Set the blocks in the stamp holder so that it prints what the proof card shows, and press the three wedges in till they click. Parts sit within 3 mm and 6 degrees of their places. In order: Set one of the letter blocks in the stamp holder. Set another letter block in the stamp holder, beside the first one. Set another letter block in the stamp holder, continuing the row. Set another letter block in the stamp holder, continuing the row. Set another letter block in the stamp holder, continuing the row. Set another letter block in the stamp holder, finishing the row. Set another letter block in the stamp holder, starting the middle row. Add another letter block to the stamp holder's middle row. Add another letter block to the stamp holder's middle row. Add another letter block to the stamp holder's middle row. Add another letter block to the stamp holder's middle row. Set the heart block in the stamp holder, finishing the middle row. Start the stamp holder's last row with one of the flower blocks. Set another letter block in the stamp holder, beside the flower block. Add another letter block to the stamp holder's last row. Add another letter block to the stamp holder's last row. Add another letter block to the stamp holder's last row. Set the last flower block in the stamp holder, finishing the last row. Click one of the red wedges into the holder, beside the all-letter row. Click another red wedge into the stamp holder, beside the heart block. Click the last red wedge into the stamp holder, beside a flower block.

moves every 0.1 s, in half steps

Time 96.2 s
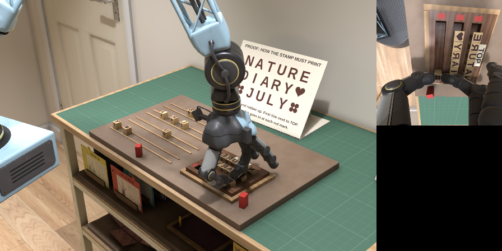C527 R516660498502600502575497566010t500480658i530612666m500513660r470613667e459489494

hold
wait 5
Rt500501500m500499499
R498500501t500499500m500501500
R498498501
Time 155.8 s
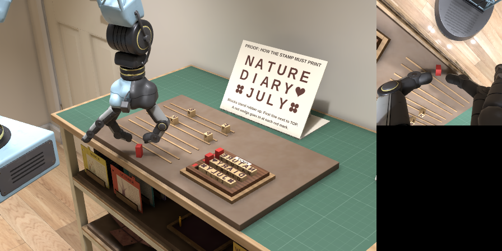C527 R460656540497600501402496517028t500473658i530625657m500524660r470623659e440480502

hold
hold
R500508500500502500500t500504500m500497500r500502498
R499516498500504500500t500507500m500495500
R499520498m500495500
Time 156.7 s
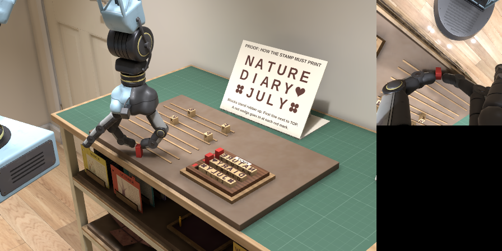C527 R460660540496600501402496519012t500480658i530625657m500516660r470622659e442482505

Rt500504500m500495500
Rt500504500m500495500
Rt500500499m500499500
Rt500500499i500497503m500497498r500501499
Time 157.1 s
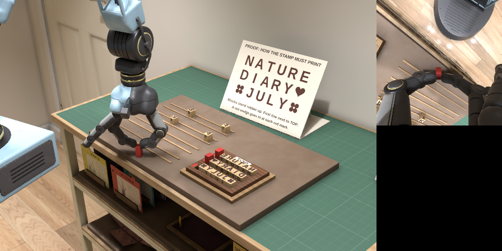C527 R460659540497600501402496519008t500482658i530625657m500513661r470622660e442482505

Ri500494505r500499501
R500498500500502500500t500502499i500493506m500496498r500498502
R500484500500504500500i500493506m500497499r500498502
R505468497500510500500i500494505
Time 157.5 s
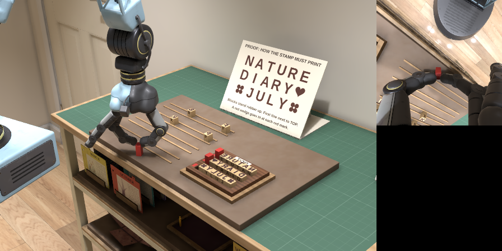C527 R460658540497600501402496520007t500482658i530618662m500512660r470620661e441481504

R527454482500522500500m500498499r500498501
R551452469500532500500i500498501
R572468457500536500500
R584488450500536500500i500499500r500503498
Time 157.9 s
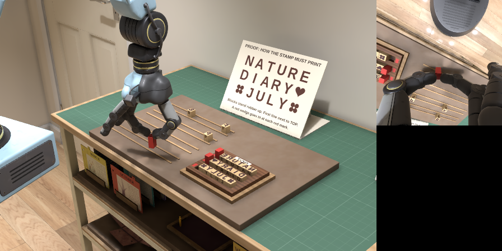C527 R472649533497600502410497543007t500482658i530614665m500512660r470613667e437477494

R588500445498536501500
R588502445500538500500i500498501
R583502448500538500500
R578502451499536498500
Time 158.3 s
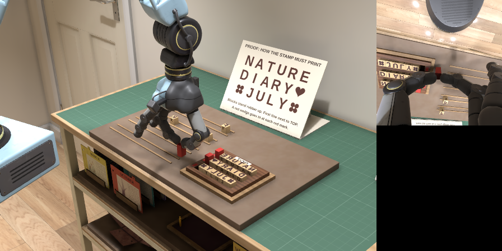C527 R488650523496600503423496564007t500482658i530612666m500512660r470616664e445480489

R562506463499528498500
R539508476499520498500
R518506487499512498500
hold
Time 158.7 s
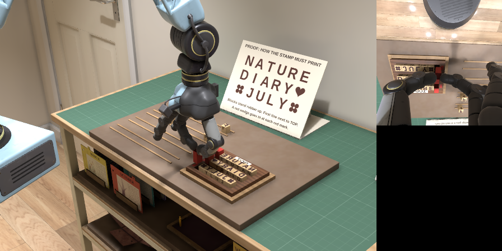C527 R498651517497600503435496576007t500482658i530612666m500512660r470617664e449482487

hold
hold
R501502502
R501506502
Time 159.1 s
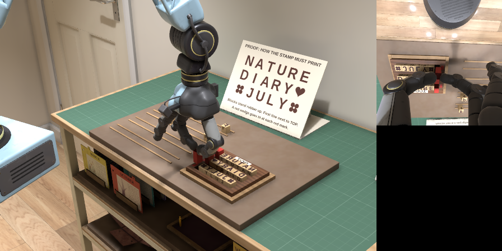C527 R498651517498600503435497576007t500482658i530612666m500512660r470617664e449482487

R502508499
R501510497
R502510496
R502512499
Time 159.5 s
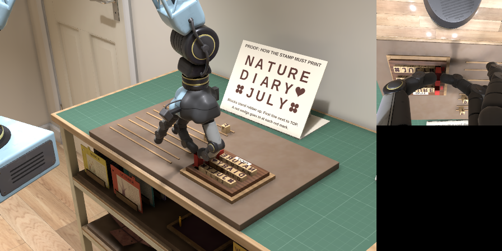C527 R498653517498600503435497576007t500482658i530612666m500512660r470617664e451483488

R502512499
R500512500
R500510500
R500510500
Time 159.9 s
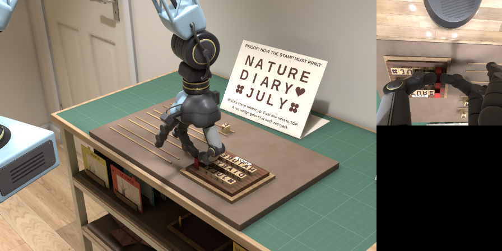C527 R498656517498600503435497576007t500482658i530612666m500512660r470617664e453484489

R500512500
hold
R500504500
hold
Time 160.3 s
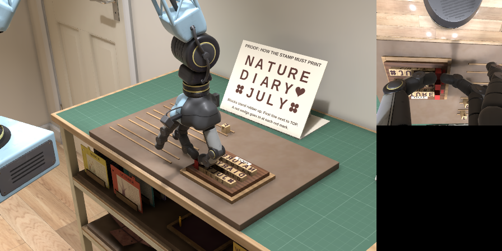C527 R498657517498600503435497576007t500482658i530612666m500512660r470617664e454485489

hold
Rt500503499m500497499
R499504498t500505498i500497503m500494498r500499501
R499506498i500494504m500493497r500496503
R500508500i500492505m500492497r500494504
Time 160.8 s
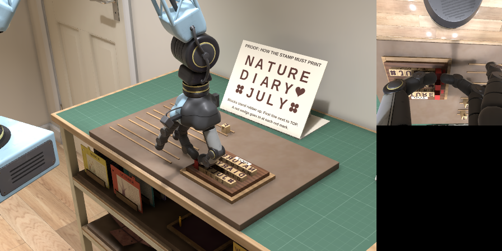C527 R498657517498600503435497576007t500482658i530610668m500512660r470615665e455485489

R500512500i500492505r500494504
R500514500i500492505r500495504
R500514500t500505498i500492504r500493504
R500514500
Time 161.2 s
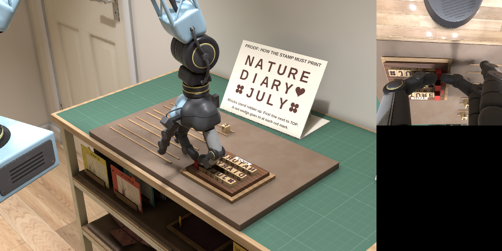C527 R498658517498600503435497576007t500482657i530600674m500513659r470608670e455485489

hold
R500514500i500497501r500495502
Rr500495503
Rr500494503
Rt500504499m500493498
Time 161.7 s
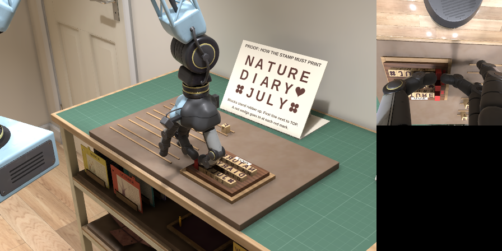C527 R498658517498600503435497576007t500482657i530595676m500513659r470600674e455485489

R500510500t500501500i500501500m500497500r500501499
R500504500t500499500m500500501r500504498
R500502500m500501500r500504498
R500500500t500499500
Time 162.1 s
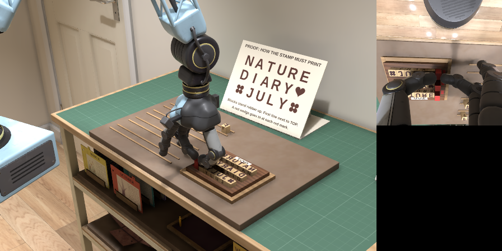C527 R498658517498600503435497576007t500482657i530596676m500513659r470601674e455485489

R500494500t500498500m500502500
R500484500t500496500m500504500e487490501
R500470500t500493500i500509495m500508500r500508495e476484498
R500458500t500490501i500517490m500511501r500515490e466478492
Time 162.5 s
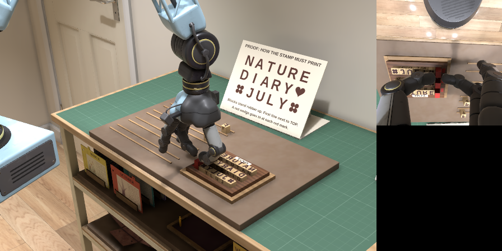C527 R498655517498600503435497576012t500480657i530596676m500515659r470601673e452483489

R506434499t500488501i500517490m500513501r500516489
R514414497497500499500t500487501i500516489m500513501r500514490
R532410491t500487506i500513490m500513504r500510492
R547422489497500499500t500487511i500510492m500513509r500507494
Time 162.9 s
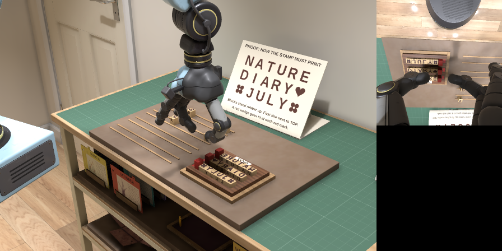C527 R500640517499600502435498576039t500467658i530615664m500530660r470619662e440477485

R550444490497500499500t500490512i500507495m500511512
R539464492496500498500t500495507
R520484495t500497504r500501499
Rt500498502m500500501
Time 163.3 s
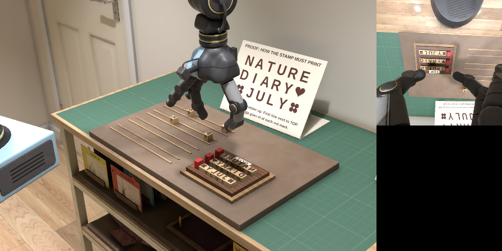C527 R509629515500600500435500576063t500456669i530625657m500543672r470624657e437475483

Rt500499500r500501500
hold
Rt500503498
Rt500501499
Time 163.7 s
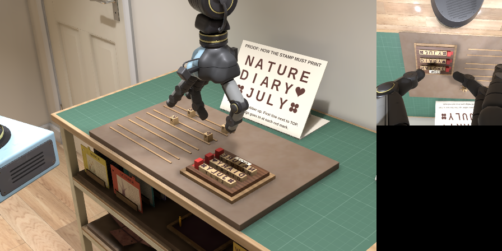C527 R510629515500600500435500576065t500454670i530624657m500543672r470625656e438475484

hold
hold
hold
hold
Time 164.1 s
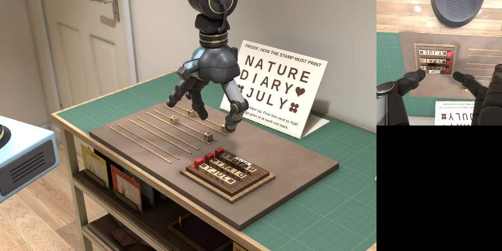C527 R510629515500600500435500576064t500455670i530624657m500543672r470625657e438475484

hold
hold
hold
hold
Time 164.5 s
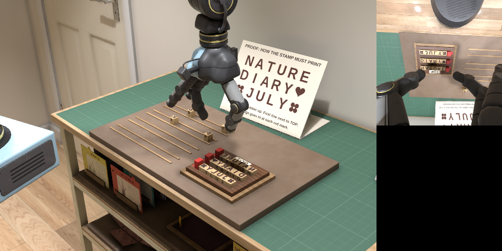C527 R510629515500600500435500576064t500455670i530624657m500543672r470625657e438475484

done
